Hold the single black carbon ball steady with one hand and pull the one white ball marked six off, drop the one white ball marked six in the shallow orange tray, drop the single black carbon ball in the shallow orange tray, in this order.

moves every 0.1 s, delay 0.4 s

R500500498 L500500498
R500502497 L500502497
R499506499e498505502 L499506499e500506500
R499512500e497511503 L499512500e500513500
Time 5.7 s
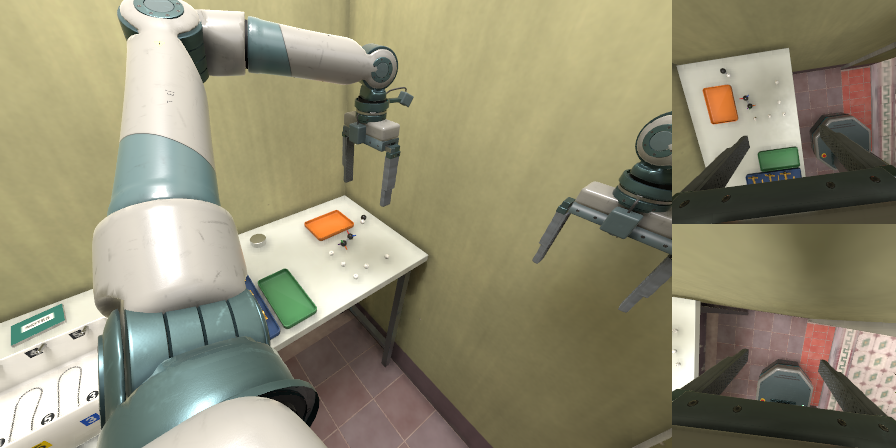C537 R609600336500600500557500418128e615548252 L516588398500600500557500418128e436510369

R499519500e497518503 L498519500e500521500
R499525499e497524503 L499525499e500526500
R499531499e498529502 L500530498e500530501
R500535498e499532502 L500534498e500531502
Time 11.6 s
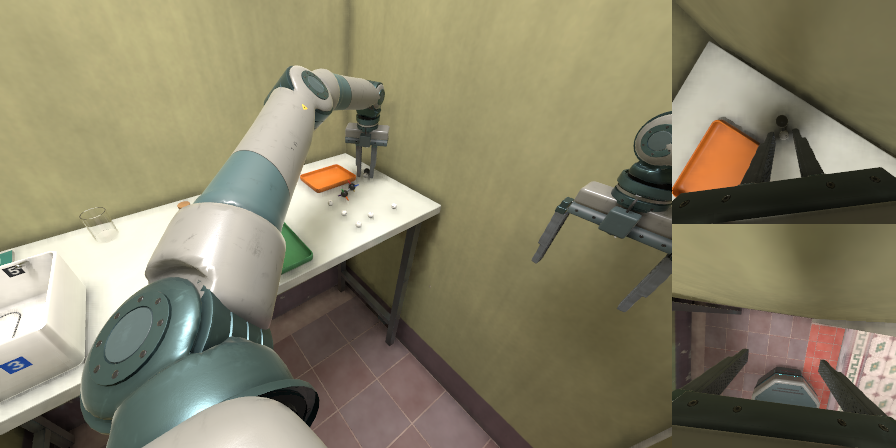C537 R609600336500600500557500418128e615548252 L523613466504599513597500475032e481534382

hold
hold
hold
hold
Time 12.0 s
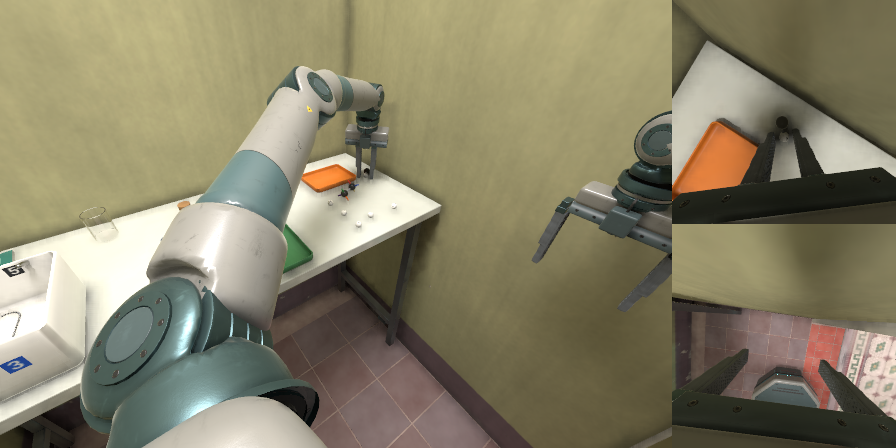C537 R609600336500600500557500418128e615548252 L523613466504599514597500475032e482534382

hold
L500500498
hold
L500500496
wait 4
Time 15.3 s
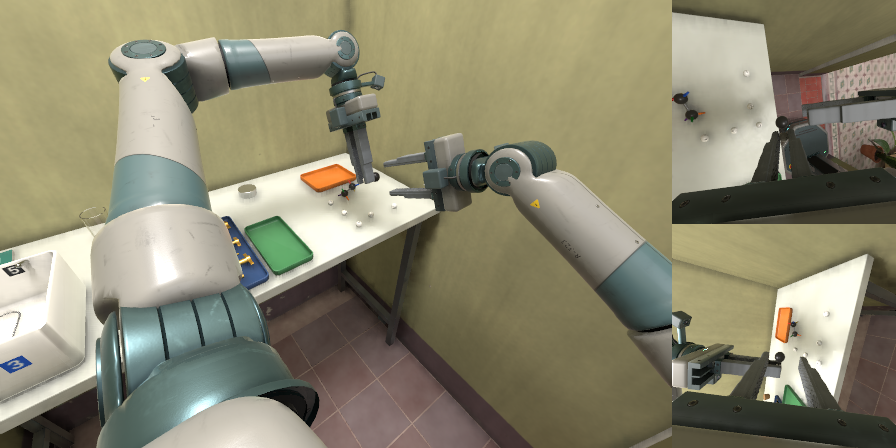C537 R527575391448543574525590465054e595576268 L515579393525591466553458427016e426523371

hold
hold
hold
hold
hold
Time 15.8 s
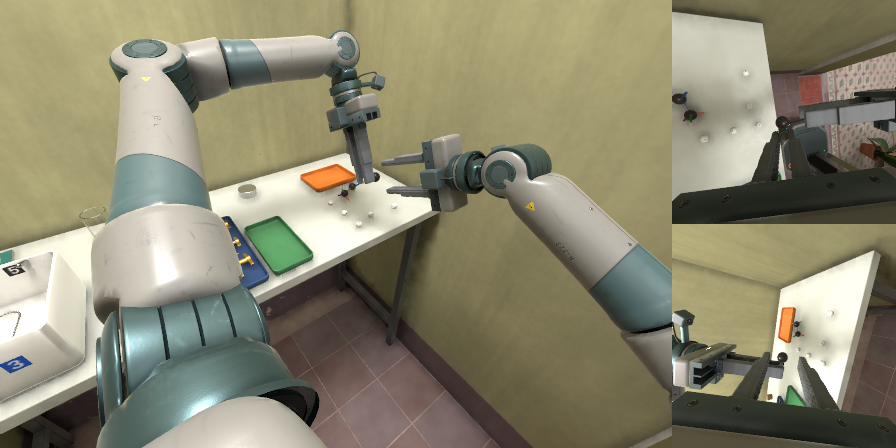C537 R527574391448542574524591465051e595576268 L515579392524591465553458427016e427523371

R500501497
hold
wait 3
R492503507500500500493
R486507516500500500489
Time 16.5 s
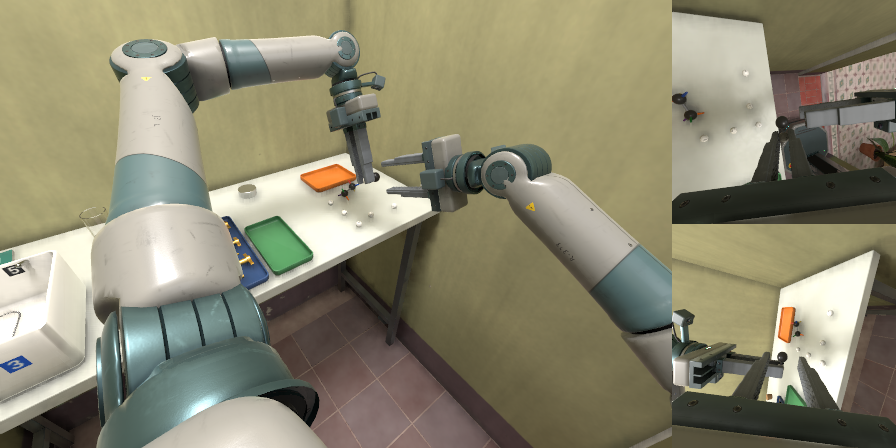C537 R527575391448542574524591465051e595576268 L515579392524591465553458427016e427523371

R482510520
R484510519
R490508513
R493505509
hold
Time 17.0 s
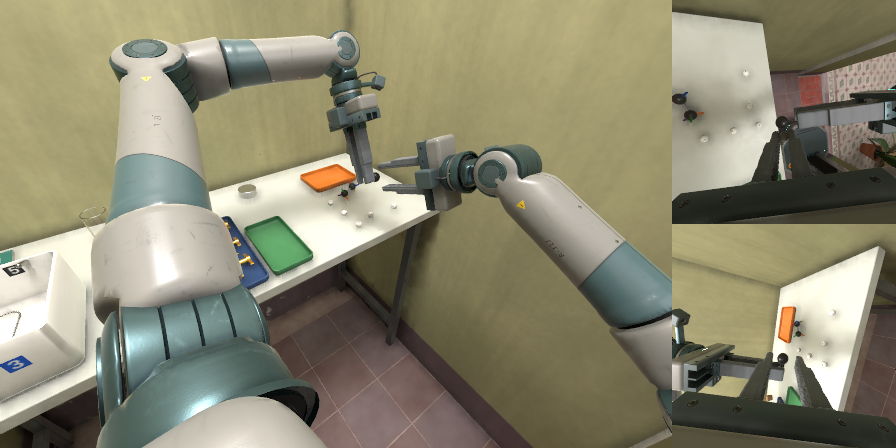C537 R523576395448542574524591465040e590576271 L515579392524591465553458427016e427523371

R498501501501500500497
R500500499501500500497
R500500499500500500463
hold
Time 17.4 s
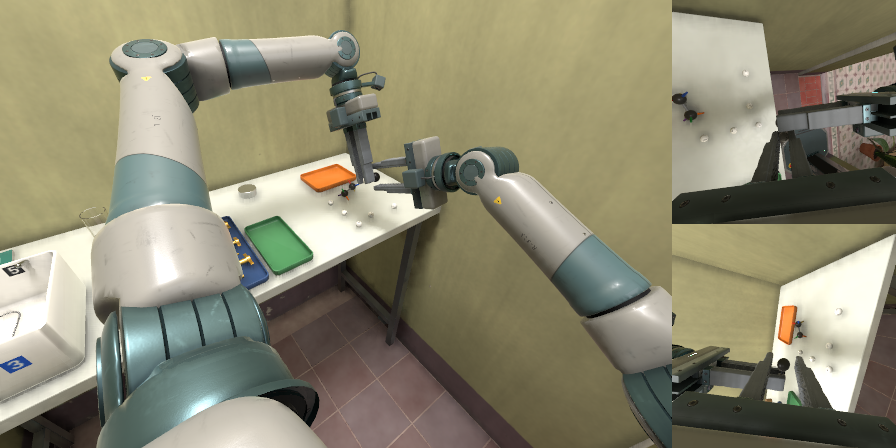C537 R521578399448542574524591465040e586576273 L515579392524591465553458427016e427523371

hold
hold
hold
hold
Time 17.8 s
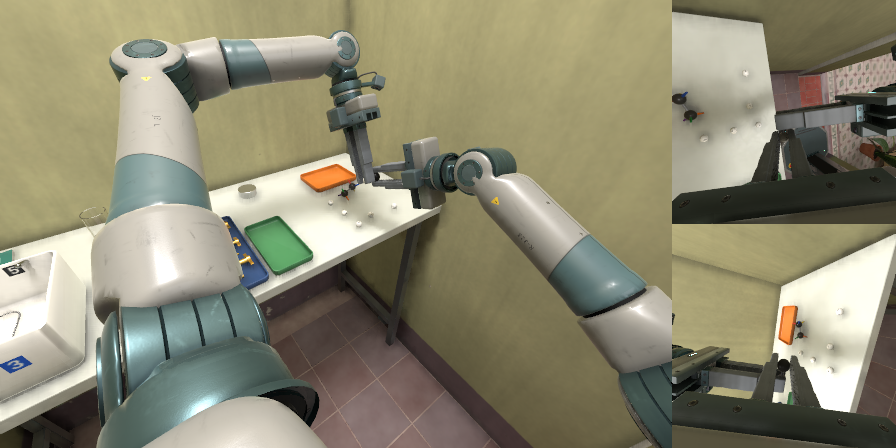C537 R521579400448542574524591465021e586576274 L515579392524591465553458427016e427523371

L498500497
L496501495
L493501494
L491501492
L489500491
L488501490
L488500490
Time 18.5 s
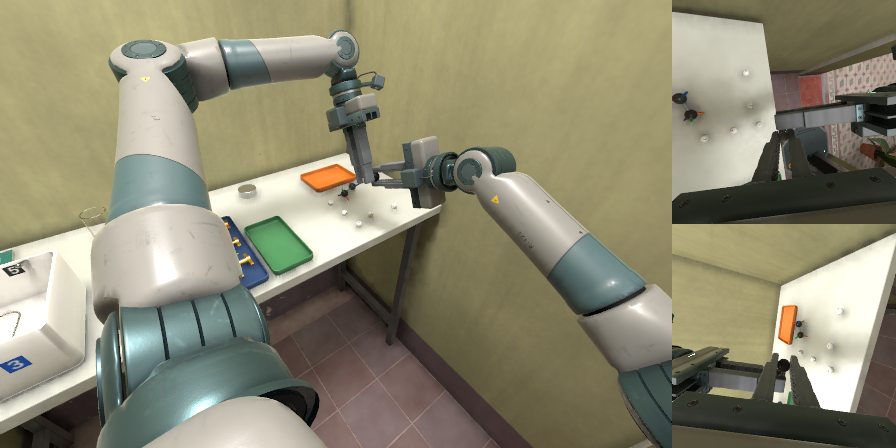C537 R520578399448542574524591465021e585576274 L515579392525591466553458427016e426523371

L488500490
L491500492
L495500495
hold
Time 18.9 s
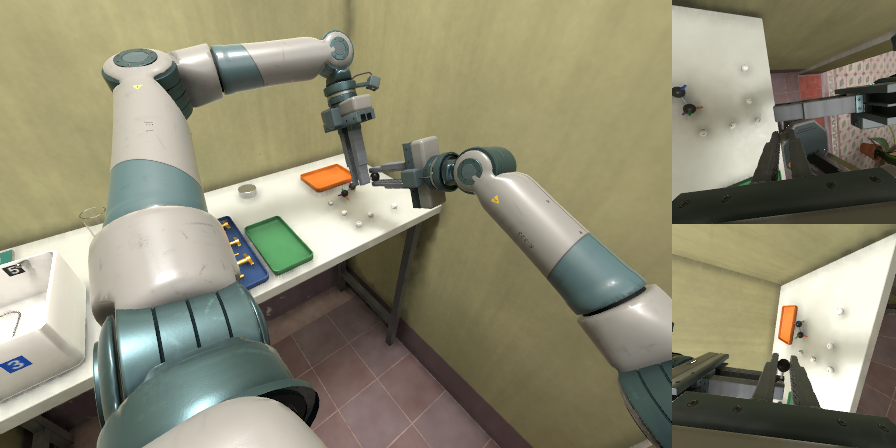C537 R520578400448542574524591465021e586576274 L512579390525591465553458426016e421527371

hold
hold
hold
L499500499
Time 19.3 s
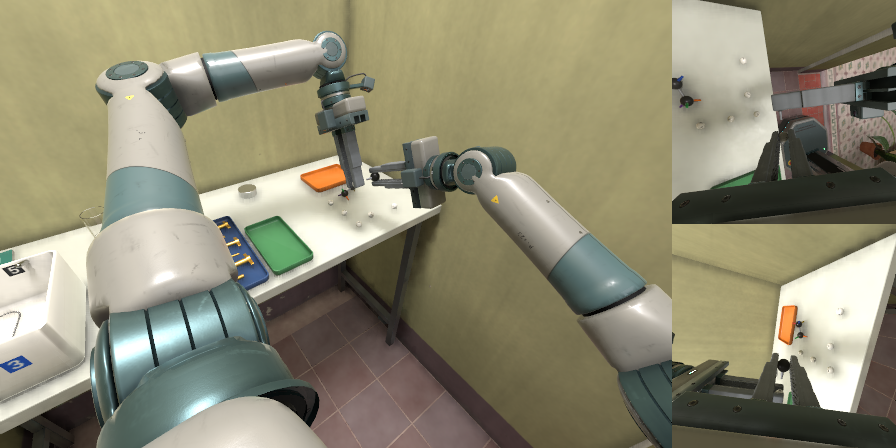C537 R520578400448542574524591465021e586576274 L509579388524591465553458427016e419530370

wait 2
L493499509
L486499520
L478500535501497501500
L475503545502494503500
L476508550504489506500
L479512550506485508500
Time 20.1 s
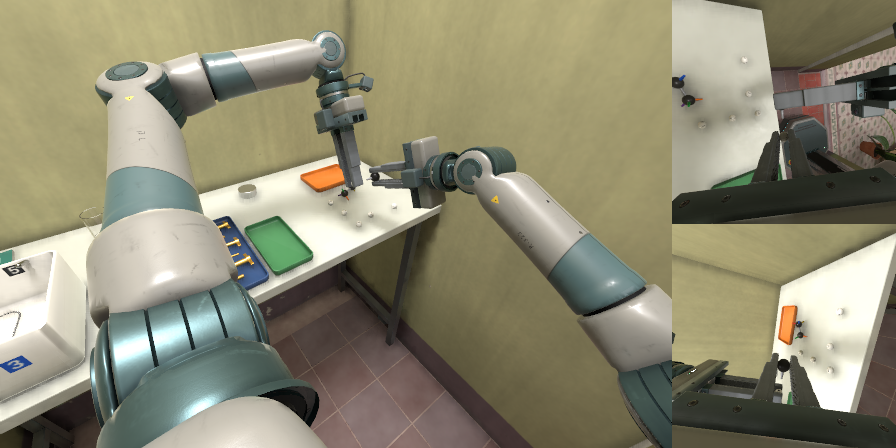C537 R520578400448542574524591465021e586576274 L507579391524591465553458427016e419530370

L483515549507481510500
L485516549507479510500
L486517549507479510500
L486518550507479510500
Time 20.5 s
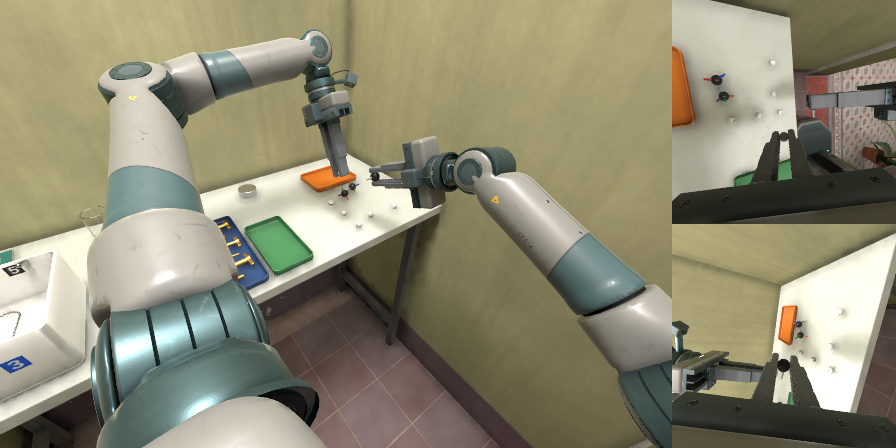C537 R520579400448542574524591465021e586576274 L499581406524592470562462431016e420529371

L486518550507479510500
L486518550507478510500
L486518549507478510500
L486518549507479510500
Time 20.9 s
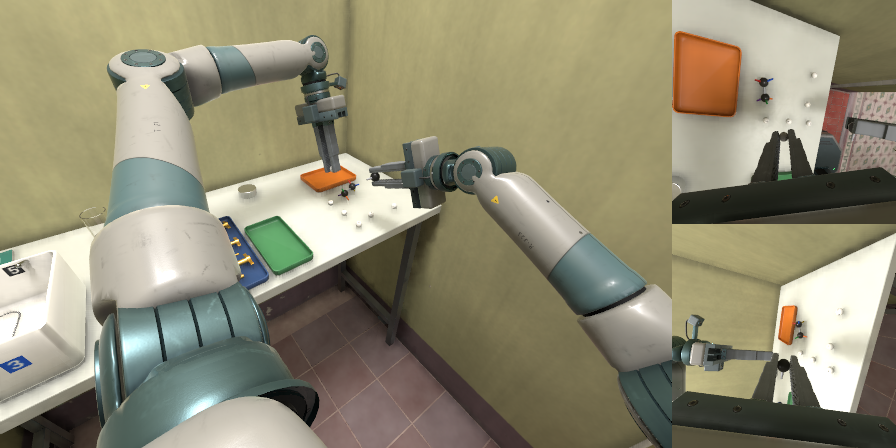C537 R521579400448542574524591465021e586576274 L495586423519596481580474446016e426525372

L486519547507479511500
L487521545507480510500
L489529539507482509500
L491536532506486507500
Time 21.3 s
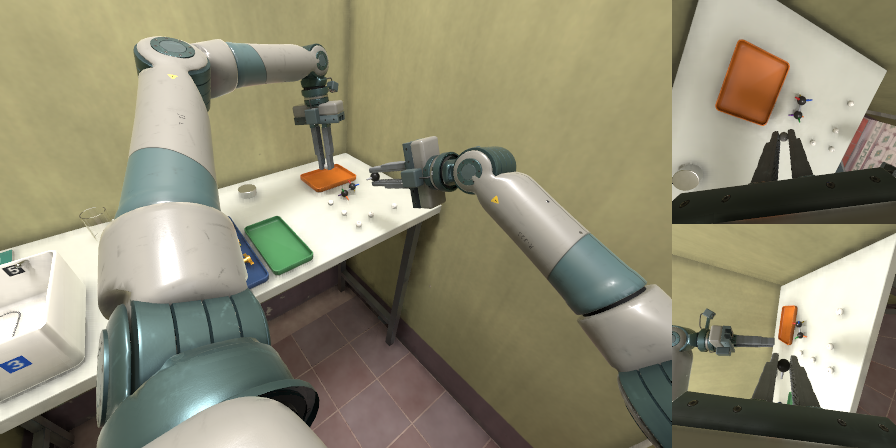C537 R521578400448542574524591465021e586576274 L491591437512599489592485464016e433522374

L493539522504491504500
L497535512
L499526504
L500517500501500500514
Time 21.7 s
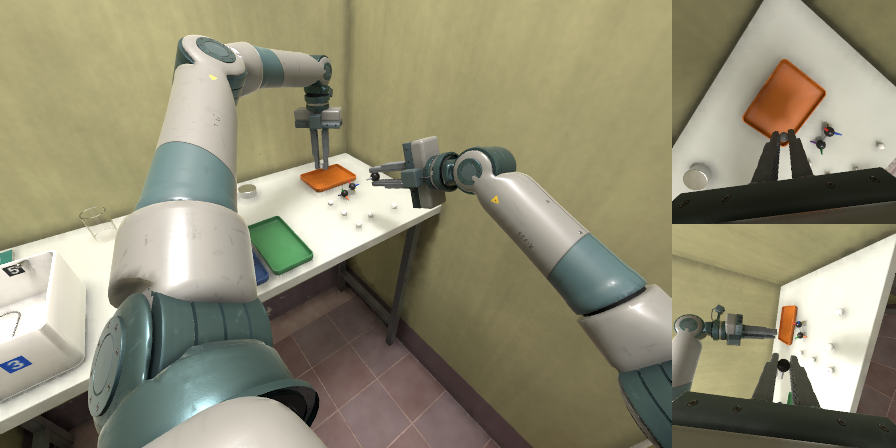C537 R520578400448542574524591465021e586576274 L486599452503600497599497484016e445522377

L500509499
hold
hold
hold
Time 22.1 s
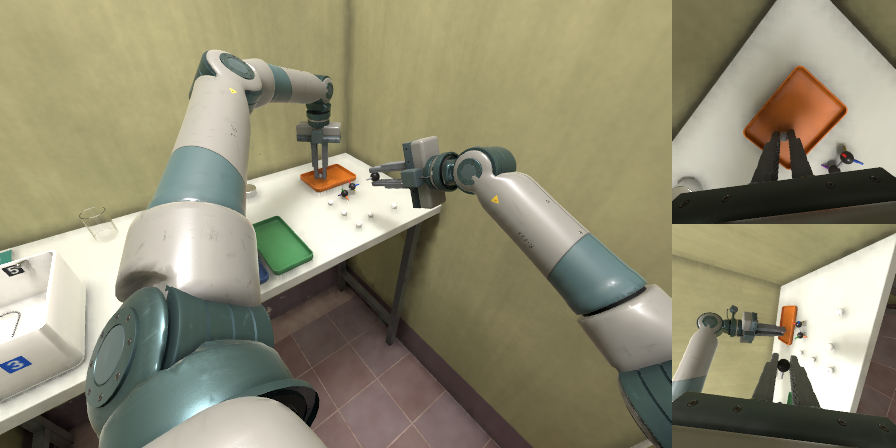C537 R520578400448542574524591465021e586576274 L485611457500600500599500490027e450528380

hold
hold
hold
hold
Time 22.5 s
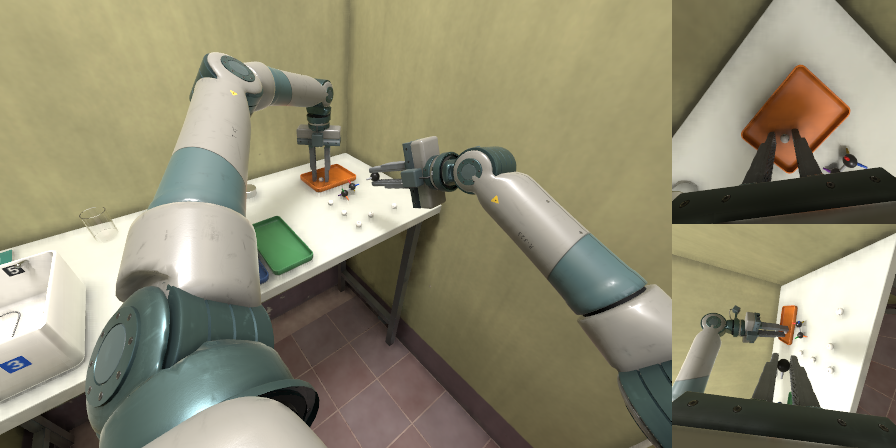C537 R520578400448542574524591465021e586576274 L485612457500600500599500490030e450529380

hold
hold
hold
hold
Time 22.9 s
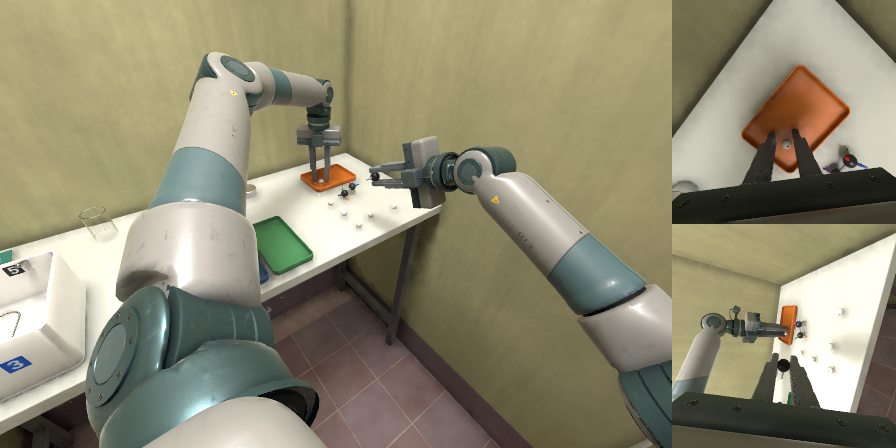C537 R520578400448542574524591465021e586576274 L485612457500600500599500490030e450529380

hold
hold
hold
L500488498
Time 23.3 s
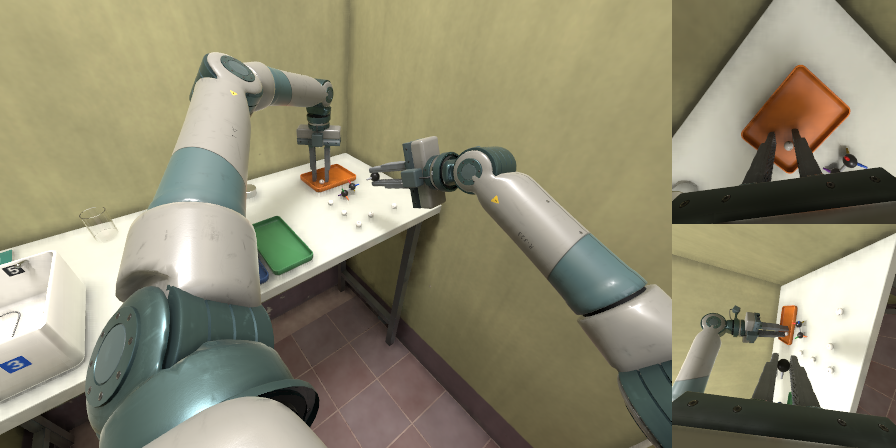C537 R520578400448542574524591465021e586576274 L485612457500600500599500490030e450529380

L500475496
L504460490500502499500
R500500498 L507453482499505498500
L513455472497510496500
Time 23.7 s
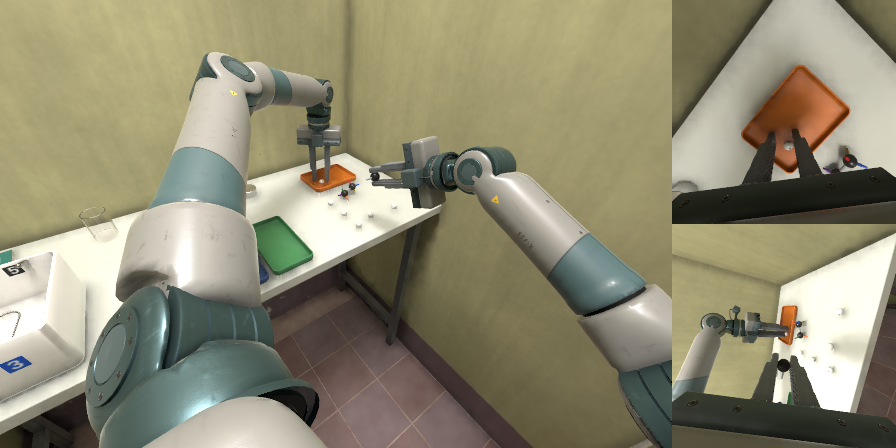C537 R520578400448542574524591465021e586576274 L485612457500600500599500490030e450529380

L517462463495515493500e480483489
L520470456494518491500
L522474451494520491500
L523476448494520491500
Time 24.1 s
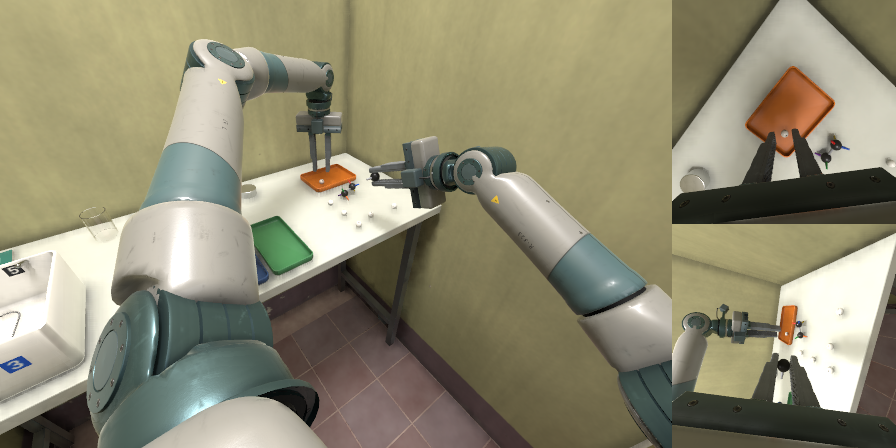C537 R520579400448542574524591465021e586576274 L487597452502600499599498485030e446522377

L524477447494521491500
L524477447494521490500
L523477447493521490500
L523476447493521490500
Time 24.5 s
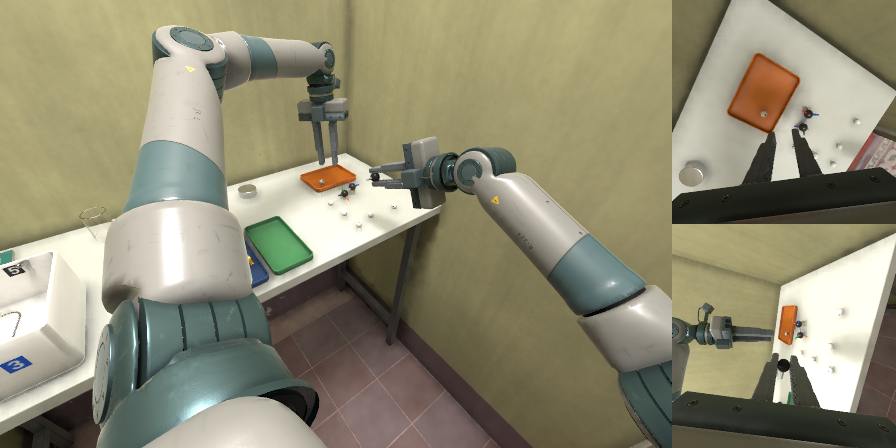C537 R521579400448542574524591465021e586576274 L494588438511599492593487465030e437519374

L523476446493521490500
L523476446493521490500
L522477448494520491500
L519480454494518492500
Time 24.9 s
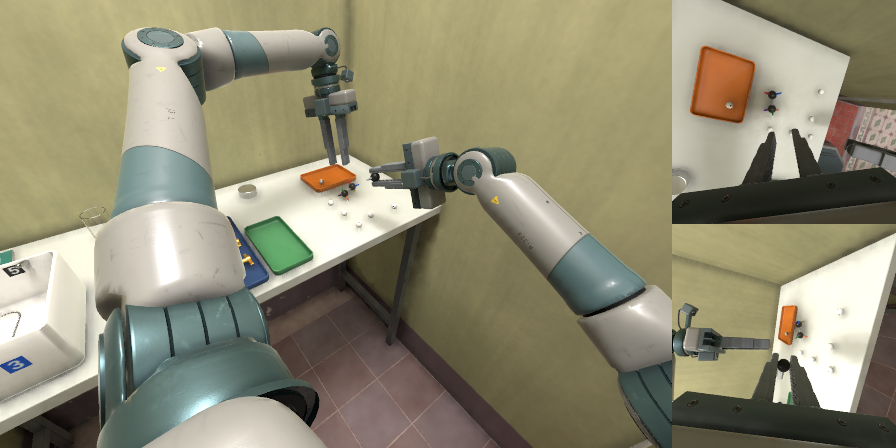C537 R521579400448542574524591465021e586576274 L502580421518597483580475445030e430519372

L516484462495514493500
L512488472496510495500
L508491480497507496500
L505495487
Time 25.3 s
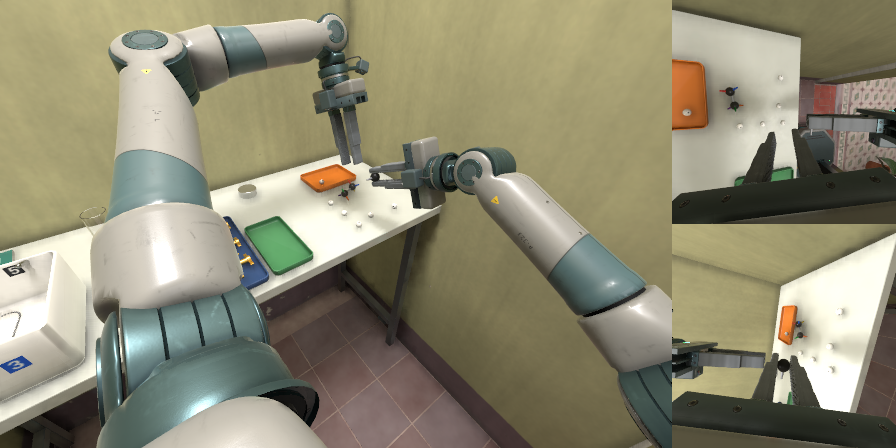C537 R521579400448542574524591465021e586576274 L509573404523593472562464430030e428520371

hold
L500500497
hold
hold
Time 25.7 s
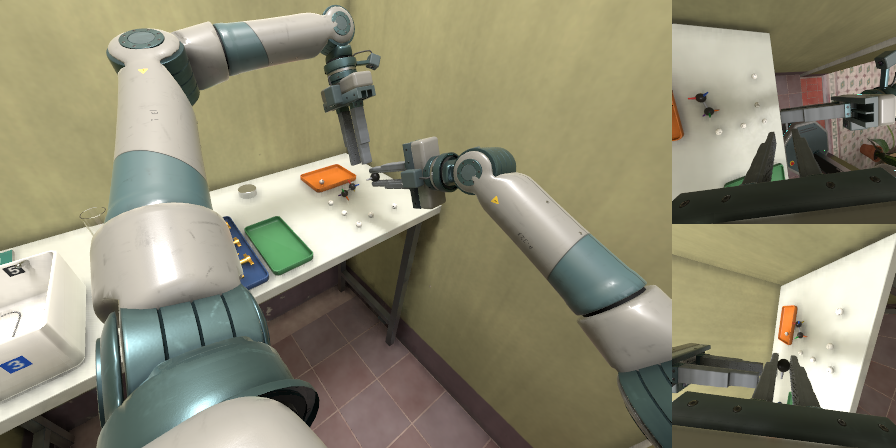C537 R521579400448542574524591465021e586576274 L513569397524591466553458426030e428519371

L503510495500501500495
L505520491500501500492
L507526489
L506525489
L505518491
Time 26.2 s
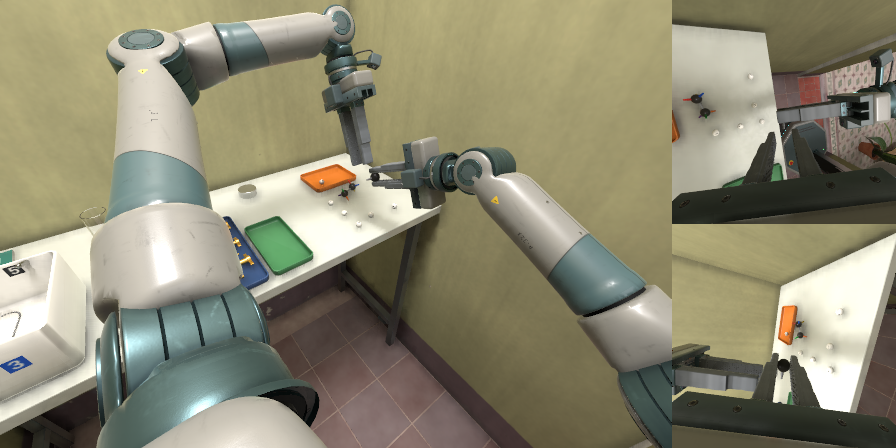C537 R521579400448542574524591465021e586576274 L513569396525591466553458426030e428520371

L503512494
L502507496
hold
hold
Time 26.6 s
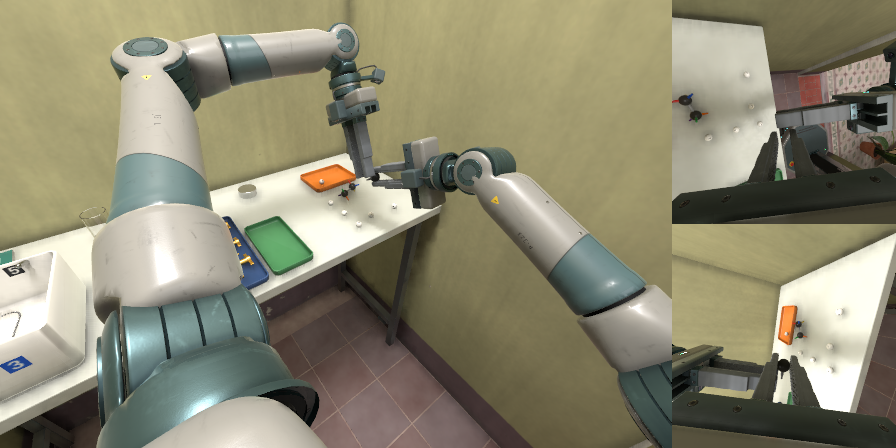C537 R521579400448542574524591465021e586576274 L515578393524591465552458426022e427523372

L500500498500501500478
hold
hold
hold
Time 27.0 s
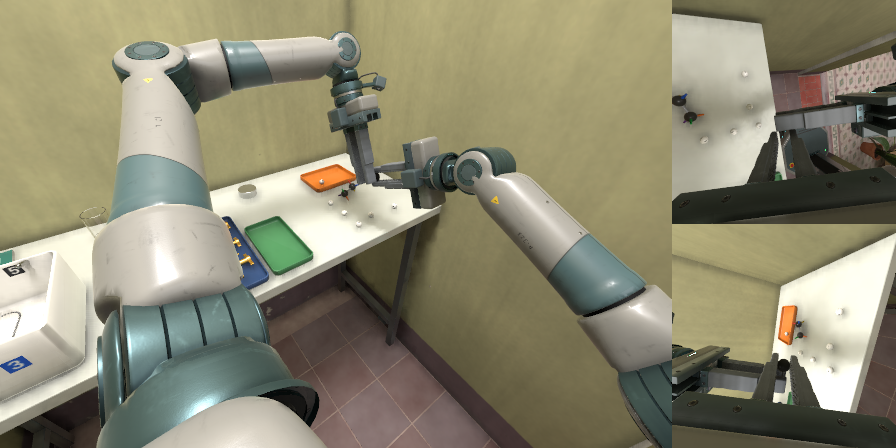C537 R521579400448542574524591465021e586576274 L516579393524591465552458426022e427523372

hold
hold
R500500499501500499525
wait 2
R499500498500500500500
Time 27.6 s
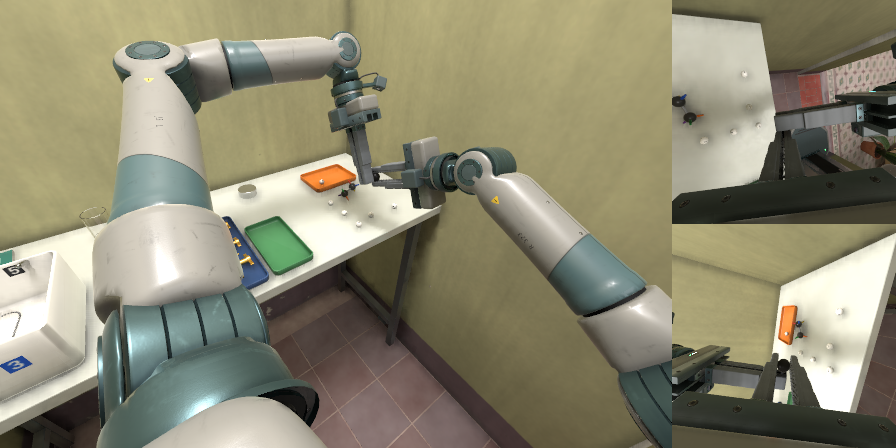C537 R521579400448542574524591465021e586576274 L516579392524591465551458425004e427523372

R503497493500500500503
R509492484
R519485472500500500506 L498501505501498501500
R527478460 L496504514502494502500
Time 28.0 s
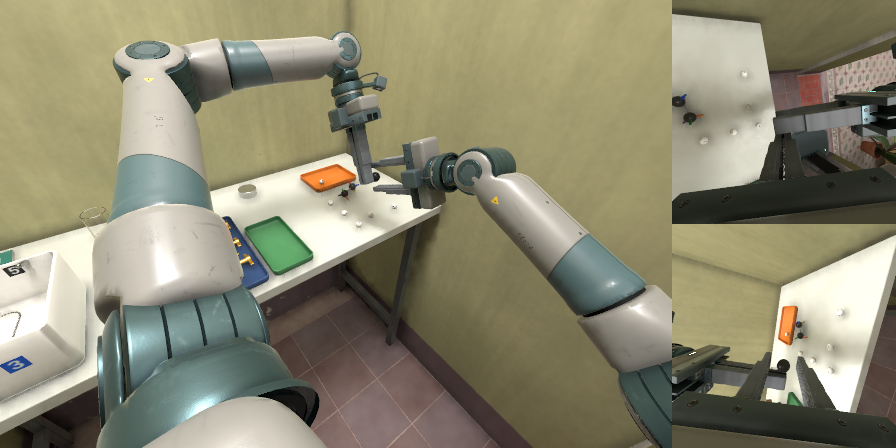C537 R521579400448542574525591466046e586576274 L516579392524591465551458425004e427523372

R530476456500500500504e540498473 L493508529503490504500
R527478459e534498476 L490513542505486507500
R521482467 L487515552506483509500
R515487476 L485516556507481510500
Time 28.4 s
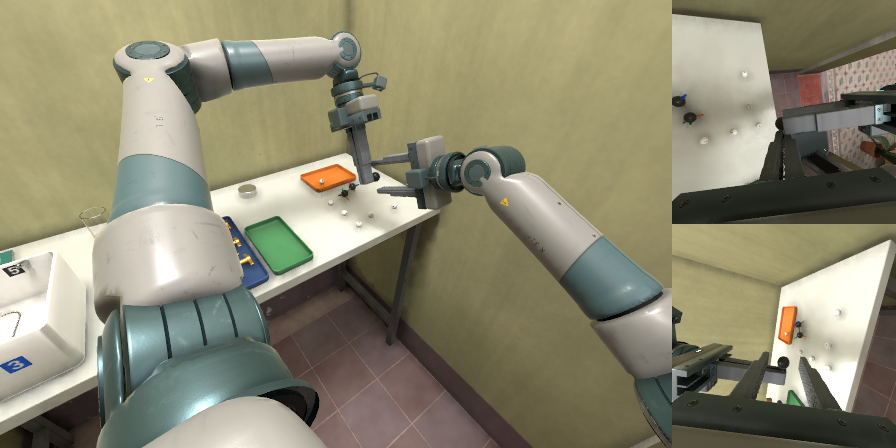C537 R524576394448542575524591466055e594575269 L516579393524591465552458426004e428523372

R510491484 L485516558507481509500
L485516558507481509500
R501499495 L485517559507481510500
L485516558507480510500
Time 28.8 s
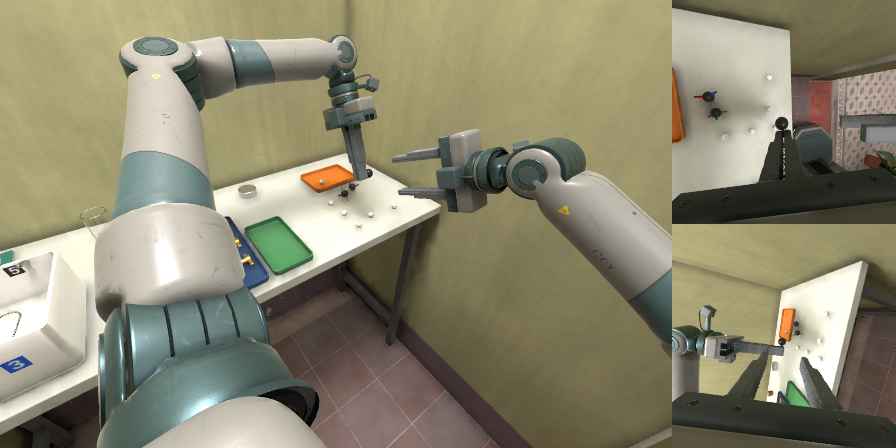C537 R533569382449542575524591466059e604575262 L512583407522594473566465434004e432521373

L485516558508480510500
L485515558508480510500
L484516557508481510500
R500500499 L485518556507481510500
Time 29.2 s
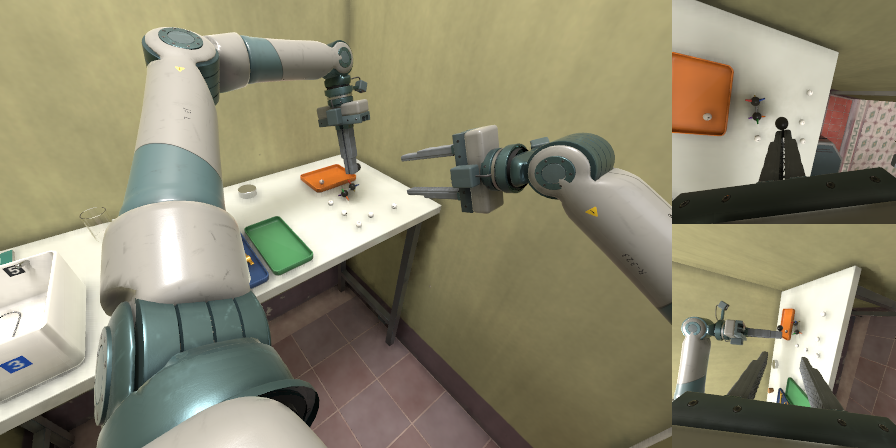C537 R535567379448542574524591466059e606575260 L507589427516597483582477448004e442519375

L486524550507483509500
L489532542506486507500
L492537529505490505500
L495537517
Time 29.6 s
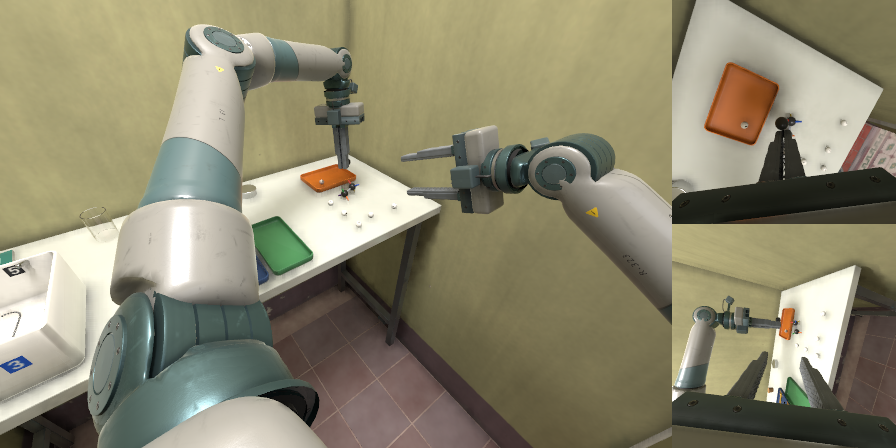C537 R535567379448542574524591466059e606575260 L502594446508599493594490467004e456521379

L498529507
L499521501
L500512499500500500519
L500506498
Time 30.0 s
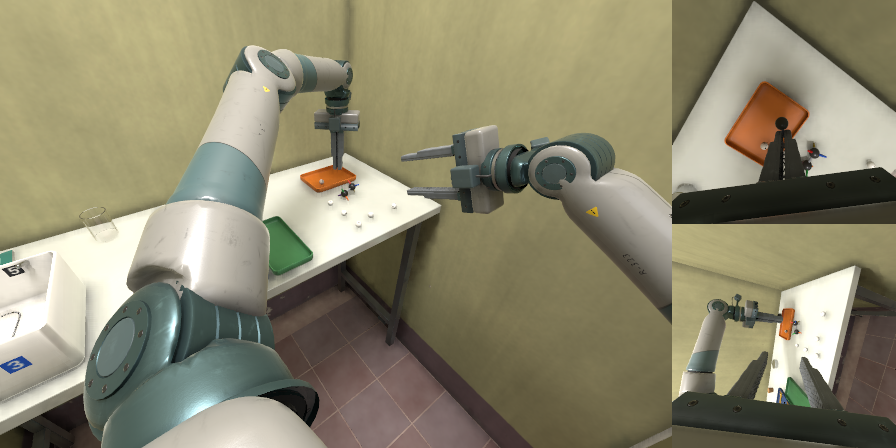C537 R535567379448542574524591466059e605575260 L499604460500600499598500482004e467530382

hold
hold
hold
hold
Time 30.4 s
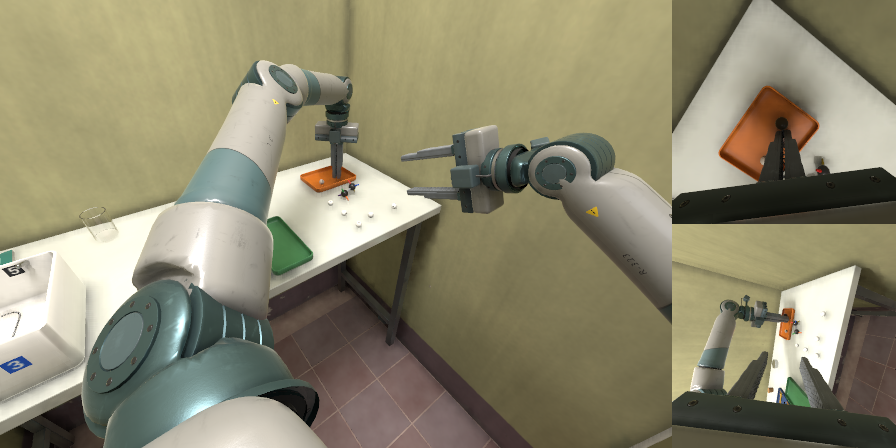C537 R535567379448542574524591466059e606575260 L498611461500600500598500483009e467532383

L499490498
L499478496501500500530
L498464491
L498455484500500500540
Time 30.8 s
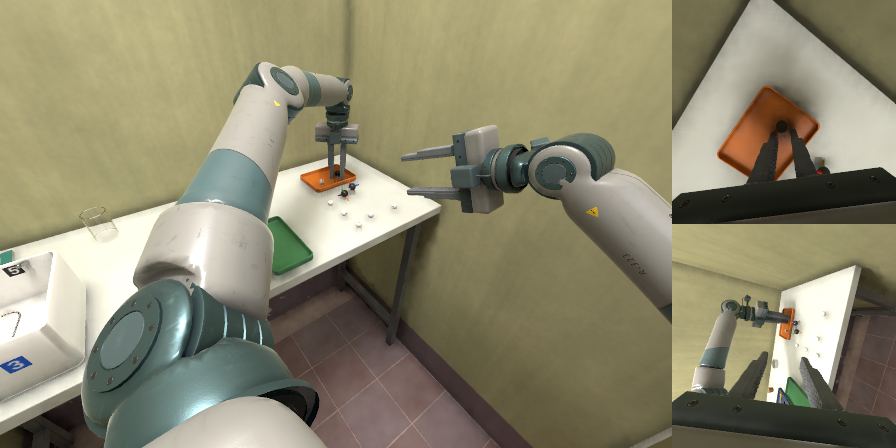C537 R535567379448542574524591466059e605575260 L499612461500600499598500483023e467533383

L496450477500500500538e479465488
L495451473500500500540e476464486
L495458474500500500519
L496467478
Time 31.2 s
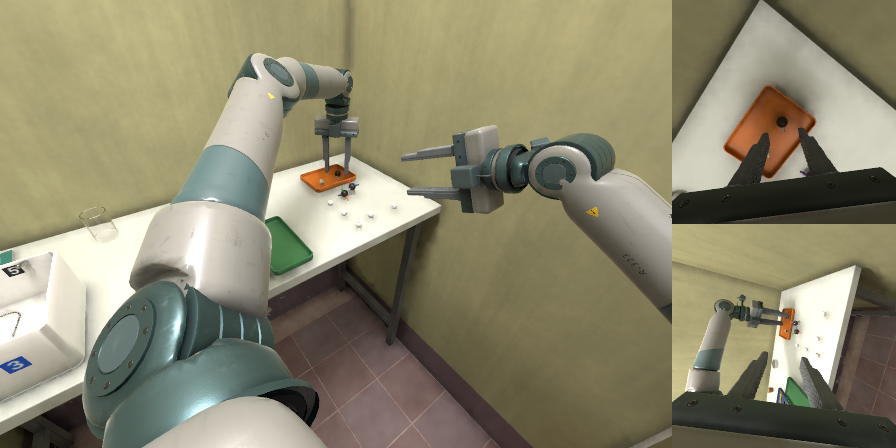C537 R535567379448542574524591466059e605575260 L498604460500600500598500483064e466529382

L497481486
L499491493
hold
hold
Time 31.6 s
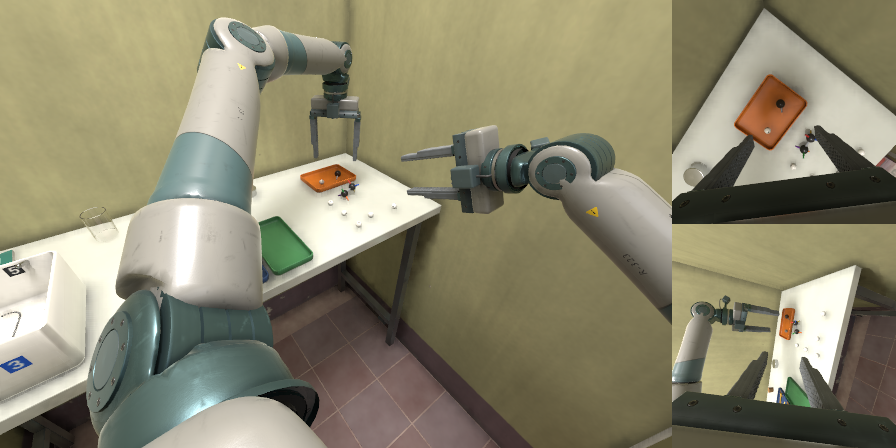C537 R535567379448542574524591466059e606575260 L497588451500600501598500482110e456515377

hold
hold
hold
hold
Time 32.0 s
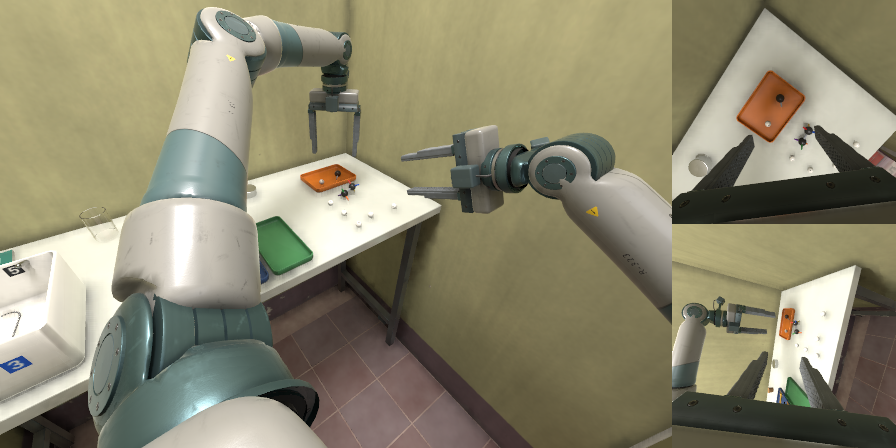C537 R535567379448542574524591466059e605575260 L497585450500600500598500483110e455514376

hold
hold
hold
hold
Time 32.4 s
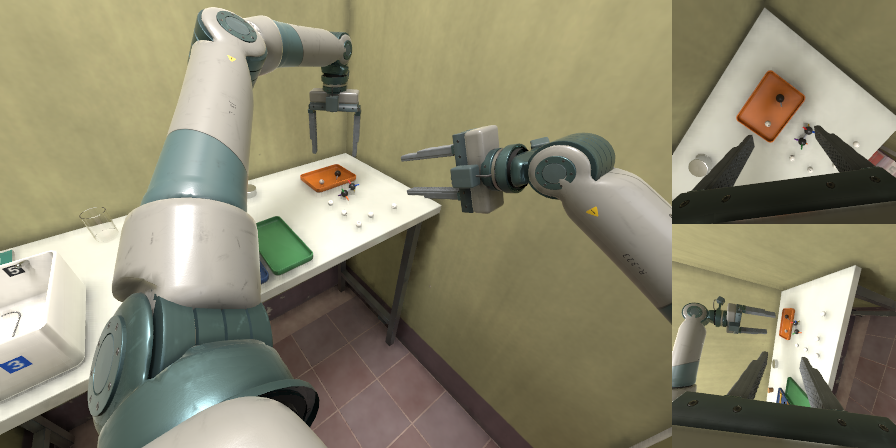C537 R535567379448542574524591466059e605575260 L497585450500600500598500483110e455514376

hold
hold
hold
hold
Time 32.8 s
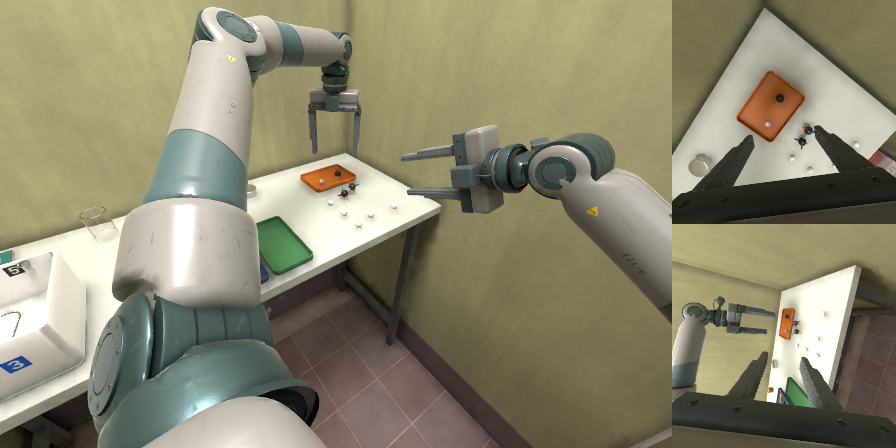C537 R535567379448542574524591466059e605575260 L497585450500600500598500483110e455514376

done
